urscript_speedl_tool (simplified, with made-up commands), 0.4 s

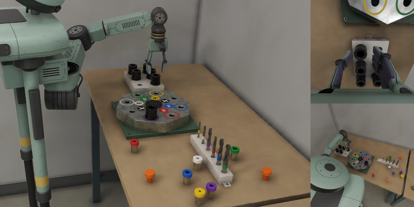R 39 662 1696, 0 100 -1, -96 0 -29, 58. Base. Camera 787, 2 44 90, 100 -5 0

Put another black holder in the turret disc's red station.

speedl(in_tool([-0.025, -0.007, 0.018, 0.00, 0.00, 0.00]), a=5)
rq_move(134)
set_base([0.000, 0.000, 0.000])
